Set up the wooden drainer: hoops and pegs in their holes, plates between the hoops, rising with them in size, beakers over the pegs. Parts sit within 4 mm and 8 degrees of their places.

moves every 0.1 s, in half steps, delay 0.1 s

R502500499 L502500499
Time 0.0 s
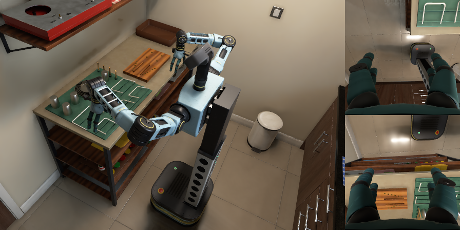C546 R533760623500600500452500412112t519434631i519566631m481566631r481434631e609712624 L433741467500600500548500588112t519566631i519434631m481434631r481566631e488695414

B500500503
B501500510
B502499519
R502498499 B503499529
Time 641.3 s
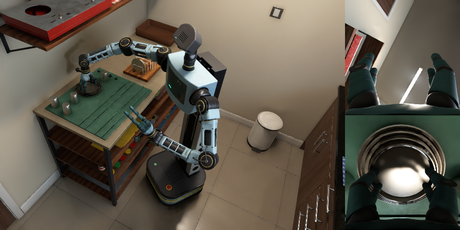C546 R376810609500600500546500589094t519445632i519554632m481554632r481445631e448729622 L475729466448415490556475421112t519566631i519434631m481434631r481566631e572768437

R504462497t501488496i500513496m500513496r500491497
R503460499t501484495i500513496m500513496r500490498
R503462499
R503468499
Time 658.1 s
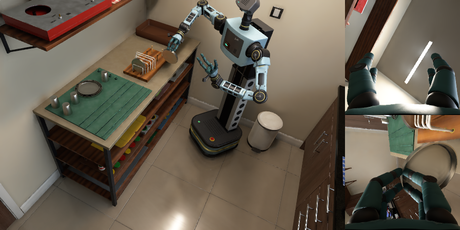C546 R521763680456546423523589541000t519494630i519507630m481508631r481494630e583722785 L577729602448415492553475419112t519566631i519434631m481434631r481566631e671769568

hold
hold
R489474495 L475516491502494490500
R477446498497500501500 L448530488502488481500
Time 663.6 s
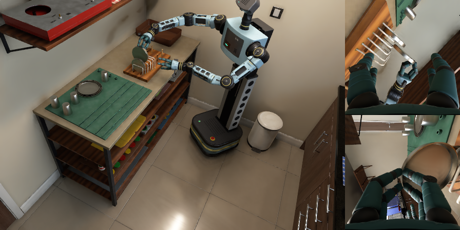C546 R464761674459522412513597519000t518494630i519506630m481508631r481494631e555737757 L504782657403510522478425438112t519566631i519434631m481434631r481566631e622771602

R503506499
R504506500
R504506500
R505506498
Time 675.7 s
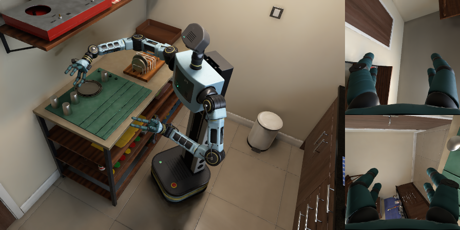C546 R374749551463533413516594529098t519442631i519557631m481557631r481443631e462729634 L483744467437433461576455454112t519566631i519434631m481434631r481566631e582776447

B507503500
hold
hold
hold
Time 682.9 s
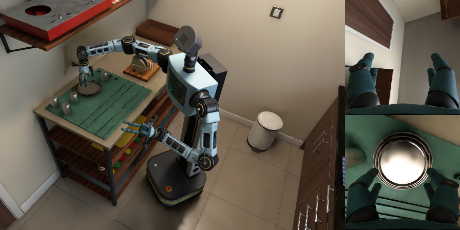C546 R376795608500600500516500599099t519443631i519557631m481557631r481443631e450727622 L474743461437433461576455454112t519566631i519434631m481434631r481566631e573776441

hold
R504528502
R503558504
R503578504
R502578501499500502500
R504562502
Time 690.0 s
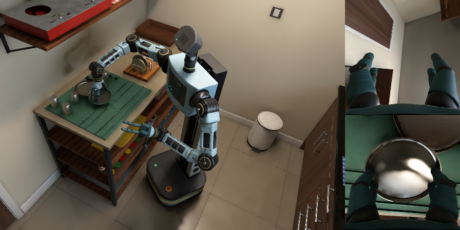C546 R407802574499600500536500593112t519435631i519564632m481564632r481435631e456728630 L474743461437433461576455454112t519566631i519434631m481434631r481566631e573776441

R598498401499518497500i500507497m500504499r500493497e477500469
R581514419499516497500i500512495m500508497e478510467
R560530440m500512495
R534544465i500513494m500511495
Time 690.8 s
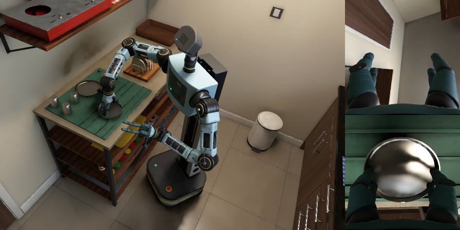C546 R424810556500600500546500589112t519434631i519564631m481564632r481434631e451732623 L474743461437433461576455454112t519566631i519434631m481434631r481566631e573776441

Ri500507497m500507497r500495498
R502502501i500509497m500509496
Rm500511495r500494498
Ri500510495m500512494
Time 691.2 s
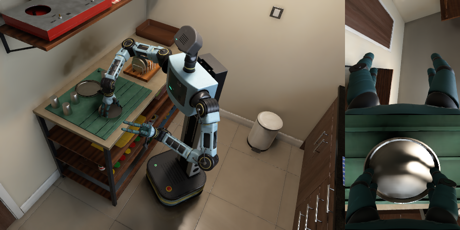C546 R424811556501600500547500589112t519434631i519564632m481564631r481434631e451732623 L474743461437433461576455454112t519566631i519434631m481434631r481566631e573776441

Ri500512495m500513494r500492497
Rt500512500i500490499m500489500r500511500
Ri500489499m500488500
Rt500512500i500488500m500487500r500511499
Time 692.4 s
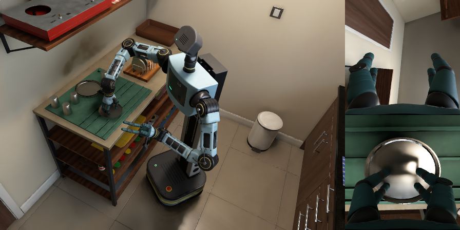C546 R424811556500600500547500589040t519474631i519530631m481529631r481468631e451732623 L474743461437433461576455454112t519566631i519434631m481434631r481566631e573776441

Rt500512500i500488500m500488500r500512500
Rt500511500i500487500m500487500r500513500
Rt500506500i500489500m500494500r500513500
Rt500503500i500494500m500494500r500506500
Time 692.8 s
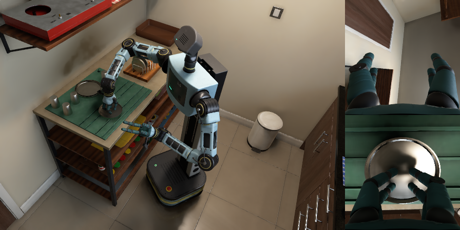C546 R424811556500600500547500588014t519486631i519516631m481517631r481482632e451732623 L474743461437433461576455454112t519566631i519434631m481434631r481566631e573776441

Ri500496500r500506500
Rt500508497i500489496m500488496r500511496
Rt500501500i500499500m500498500r500504500
R503492499r500501500
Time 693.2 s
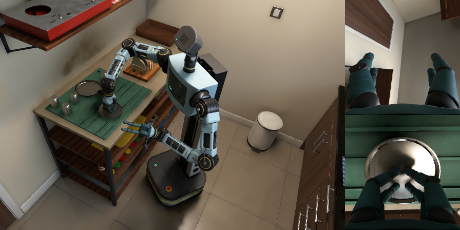C546 R424811556500600500547500588004t519490630i519510630m481510630r481489630e451732623 L474743461437433461576455454112t519566631i519434631m481434631r481566631e573776441

R503480499
R496466489503500499500t500498500
R489460472506500496500t500499500i500501500m500501500r500499500
R473462445514500493500
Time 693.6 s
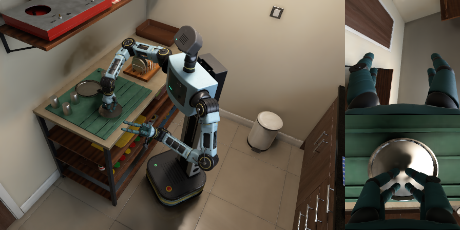C546 R424807554501600501547498588011t519487631i519513631m481513631r481487631e451731622 L474743461437433461576455454112t519566631i519434631m481434631r481566631e573776441

R458466416523500489500
R455476408526500488500
R465488424520500490500
R481496451513500495500
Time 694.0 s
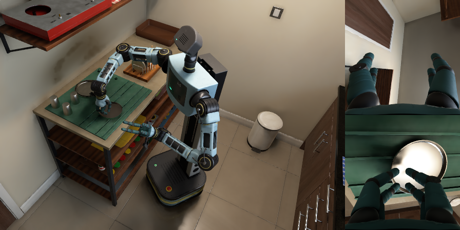C546 R416803541508599514546484587011t519487631i519514631m481513631r481487631e443732602 L474744461437433461576455454112t519566631i519434631m481434631r481566631e573776441

hold
hold
hold
hold
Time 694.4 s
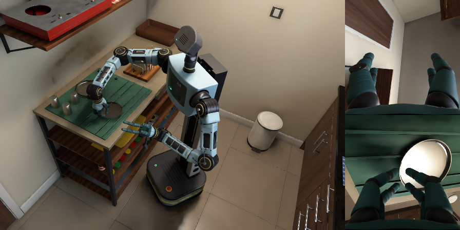C546 R415803539509598517546481587011t519487631i519514631m481513631r481487631e442733598 L474743461437433461576455454112t519566631i519434631m481434631r481566631e573776441

hold
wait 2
R501500503
hold
hold
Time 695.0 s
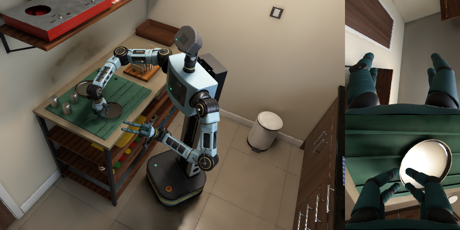C546 R415803539508598516546481587011t519487631i519514631m481513631r481487631e442733598 L474743461437433461576455454112t519566631i519434631m481434631r481566631e573776441

hold
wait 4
R504518502
R506534501
R506544501
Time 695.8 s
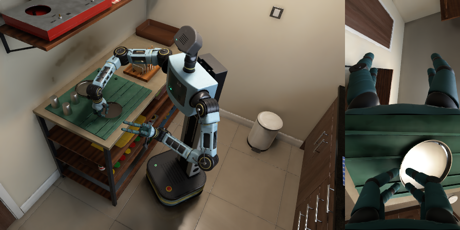C546 R415805539509598516546481587011t519487631i519514631m481513631r481487631e442734598 L474743461437433461576455454112t519566631i519434631m481434631r481566631e573776441

R504540502
R504532502
R504522502
hold
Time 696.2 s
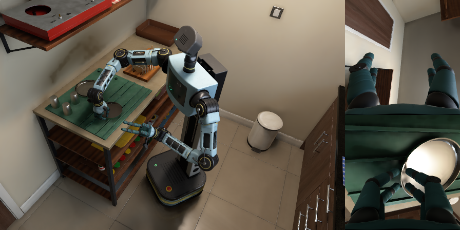C546 R416812539509598517546481587011t519487631i519514631m481513631r481487631e442736597 L474743461437433461576455454112t519566631i519434631m481434631r481566631e573776441

R502504501
hold
hold
Rt500505500i500495500m500495500r500504500
hold
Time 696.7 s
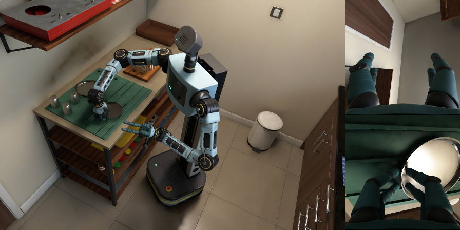C546 R416812539509598517546481587010t519488631i519513631m481513631r481487631e442736596 L474743461437433461576455454112t519566631i519434631m481434631r481566631e573776441

Rt500505500i500495500r500504500
Rt500505500i500494500m500494500r500504500
Rt500500499i500494500r500505501
Ri500493499m500494499r500502500
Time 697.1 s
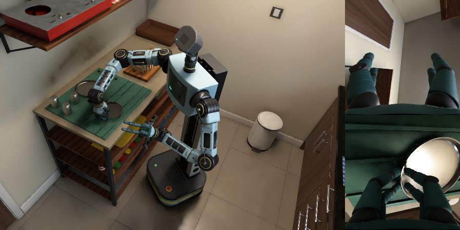C546 R416812539509598517546481587003t519491632i519510632m481510632r481491631e442736596 L475743461437433461576455454112t519566631i519434631m481434631r481566631e573776441

Rt500505498i500494497m500494497r500505498
Rt500511496i500486493m500487493r500513493
Rt500516493i500480488m500480488r500521488
Rt500515493i500479488m500479488r500521488
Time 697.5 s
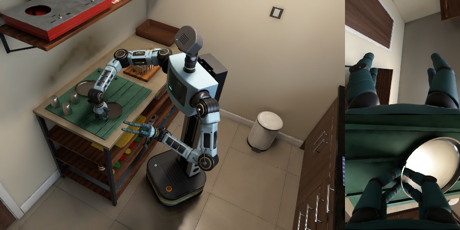C546 R416812539508598517546481587000t519494630i519507630m481507630r481494630e442736596 L474743461437433461576455454112t519566631i519434631m481434631r481566631e573776441

hold
Ri500480489m500480489
R502504501500500500500
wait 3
R501500503497500501500
R501496503492500503500
R501490503487500505500
R503482504483500507500
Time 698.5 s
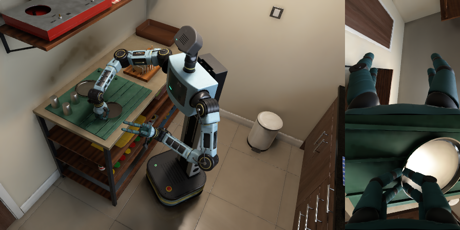C546 R416812539508599515546483587000t519494630i519507630m481507630r481494630e443736598 L474744461437433461576455454112t519566631i519434631m481434631r481566631e573776441

R505472504480500510500e506480547
R505464504474500512500
R503456504469500514500
R503450504463500518500
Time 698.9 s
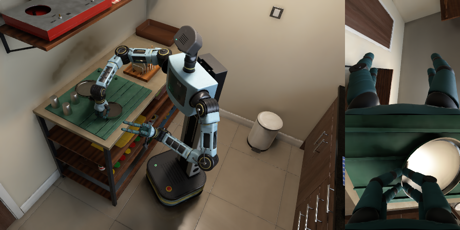C546 R416807539501600503546497589000t519494630i519507630m481507630r481494630e444733608 L474743461437433461576455454112t519566631i519434631m481434631r481566631e573776441

R505446504459500520500
R505444504457500521500
R505446504455500521500
R505448504455500521500t500515492i500481489r500519489
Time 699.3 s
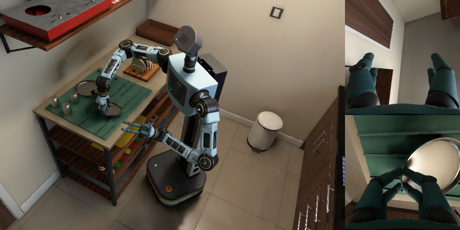C546 R416799539489597480545523586000t519494630i519507630m481507630r481494630e450730622 L474743461437433461576455454112t519566631i519434631m481434631r481566631e573776441

R505450504455500521500
R505454504456500523500
R505456504456500523500
R505460504456500523500
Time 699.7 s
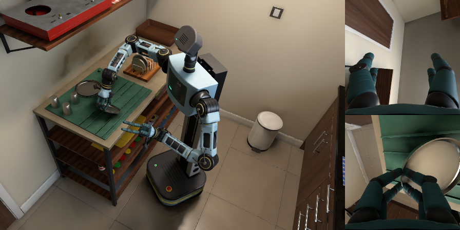C546 R416791539477587457540549577000t519494630i519507630m481507630r481494630e459728634 L474743461437433461576455454112t519566631i519434631m481434631r481566631e573776441

R503464504457500521500
R504468502457500521500
R504468502457500521500
R504464502457500521500
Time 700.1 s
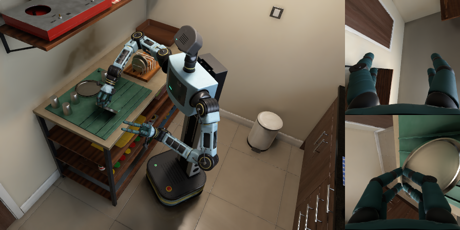C546 R416784539467570437532571562000t519494630i519507630m481507630r481494630e467726641 L474743461437433461576455454112t519566631i519434631m481434631r481566631e573776441

R505458503459500520500
R505446503462498520500
R506424501472498513500
R504400500482498509500
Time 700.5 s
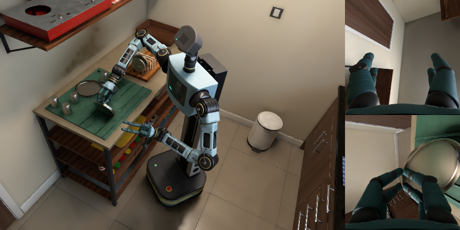C546 R416775540459548422522588543000t519495630i519507631m481507630r481494630e473723646 L474743461437433461576455454112t519566631i519434631m481434631r481566631e573776441

R503398499491500505500
R503412499
R505444498
hold
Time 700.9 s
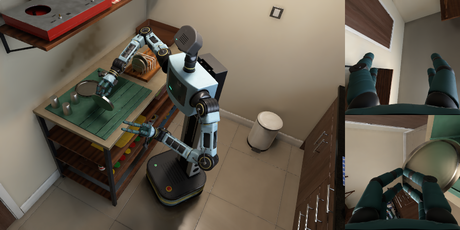C546 R416761540458544421520590539000t519495630i519507631m481507630r481494630e477721648 L474743461437433461576455454112t519566631i519434631m481434631r481566631e573776441

R503488499
hold
hold
hold
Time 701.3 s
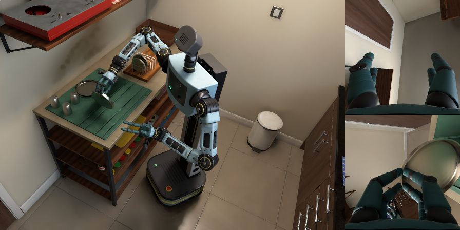C546 R416759539459544420520590539000t519495630i519507631m481507630r481494630e477720648 L474743461437433461576455454112t519566631i519434631m481434631r481566631e573776441

B498499500
B494498500
B487495499
B480492499
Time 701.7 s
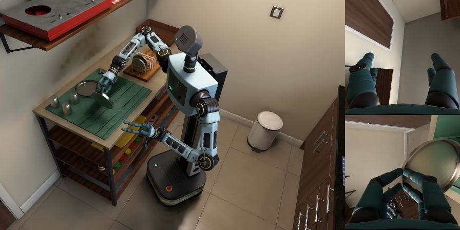C546 R417759540459544421521590539000t519495630i519507631m481507630r481494630e480720650 L475744462437433461576455454112t519566631i519434631m481434631r481566631e575776443

B473489499
B467487499
B461485499
B455483498
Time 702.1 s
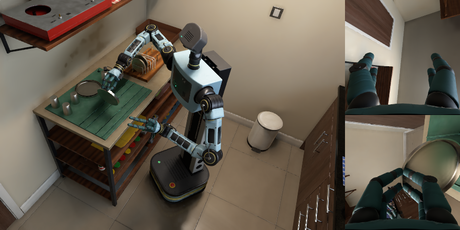C546 R427759554458544421521590539000t519495630i519507631m481507630r481494630e490720662 L485743475437433461576455454112t519566631i519434631m481434631r481566631e584776454

B450480498
B446478498
B442477498
B439477497
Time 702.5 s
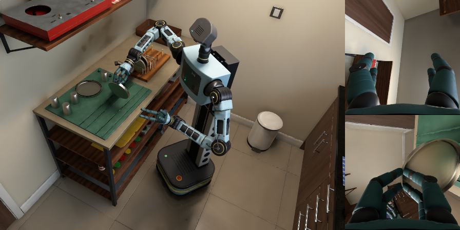C546 R441759571458544421521590539000t519495630i519507631m481507630r481494630e507720682 L499743492436433462576455453112t519566631i519434631m481434631r481566631e600776474

Rt499515492i501481490 B437476497
B435475498
B434474498
B434474497
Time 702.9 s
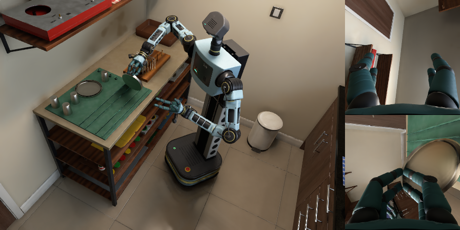C546 R461759595457544421521590539000t518495630i519507631m481507630r481494630e527720705 L518743515436433462576455453112t519566631i519434631m481434631r481566631e619776496

B434474497
B435474498
B437475498
B440477497
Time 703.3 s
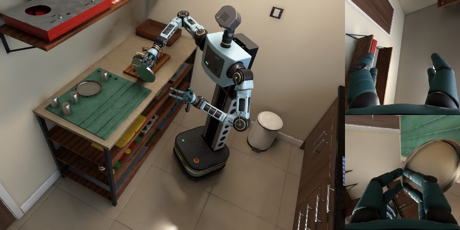C546 R481759620457544421521590539000t518495630i519507631m481507630r481494630e548720729 L538743540436433463575455452112t519566631i519434631m481434631r481566631e638776520

B443478497
B447479498
B452481499
B457483499
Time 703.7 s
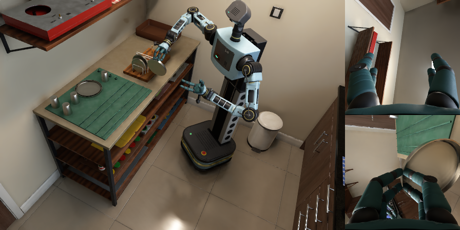C546 R501759642456544422522590538000t518495630i519507631m481507630r481494630e565720748 L557743562436433463575455452112t519566631i519434631m481434631r481566631e654776538

R502500496 B462485498
B468488498
B475490499
Rt500515491r500518490 B482493500
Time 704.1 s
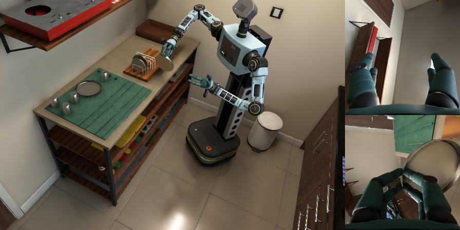C546 R510759654456544422522590538000t518495630i519507631m481507630r481494630e576720760 L566743573435433463575455451112t519566631i519434631m481434631r481566631e664776550

B488495500
hold
hold
hold
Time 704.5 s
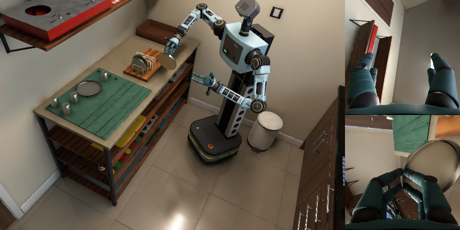C546 R513759657456544422522590538000t519495629i519508631m481507630r481494630e578720763 L569743576435433463575455451112t519566631i519434631m481434631r481566631e666776552

hold
hold
hold
R492470508497500501500 L475504492508500492500
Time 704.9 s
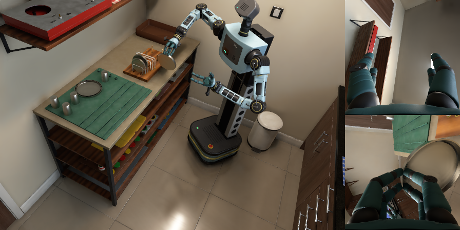C546 R513759657456544422522590538000t519495629i519508631m481507630r481494630e578720763 L568743576435433463575455451112t519566631i519434631m481434631r481566631e666776552

R479442513 L442510484514498482500
R463410521495498502500 L412516482523500473500
R453394528492498503500 L397520486525504467500
R438400538489496506500 L390524498527510464500
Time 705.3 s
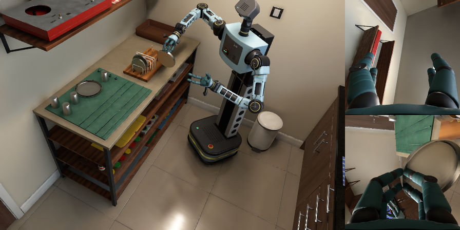C546 R509750659456543421521590537000t519495629i519508631m481507630r481494630e580719763 L558746574429443458570452448112t519566631i519434631m481434631r481566631e660779556

R423420547486496507500 L390528512527516462500
R406450557483494508500 L393530526526520461500e432510527
R392476564483494510500 L396530540525524463500e431504525
R386492568480494511500 L401530553522528464500
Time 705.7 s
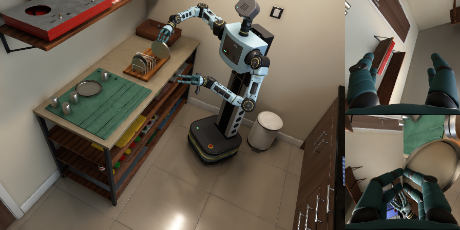C546 R493738669457534416517594530000t519495629i519508631m481507630r481494630e577721762 L537751577415468458553447434112t519566631i519434631m481434631r481566631e649781561

R383502569480496511500 L410532563522530464500
R390516564482496512500 L418532574519532465500
R403528554484498511500 L423532582519534467500
R427544532 L431532590518536469500
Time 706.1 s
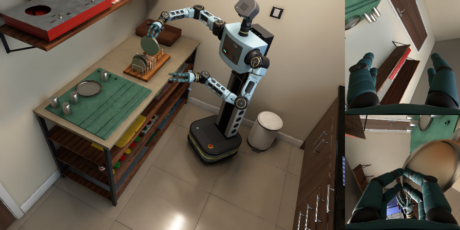C546 R476739679458524412511597521000t519495629i519508631m481507630r481494630e568723757 L524757587406487469533446422112t519566631i519434631m481434631r481566631e638781566

R452552510493500506500 L437534597517538470500
R475546493 L444534604516540472500
R490534489 L453536610516540472500
L460536618516540472500
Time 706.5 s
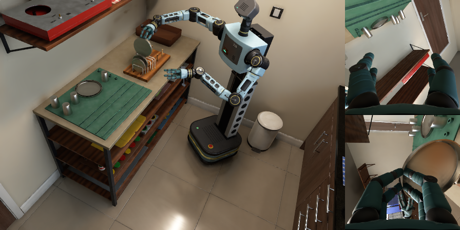C546 R467747681458519411508598517000t519495629i519508631m481507630r481494630e563726752 L513763604401505489507451413112t519566631i519434631m481434631r481566631e629778569

L466538620516540474500
L473542623516540474500
L479546626516540474500
L487548625517538475500
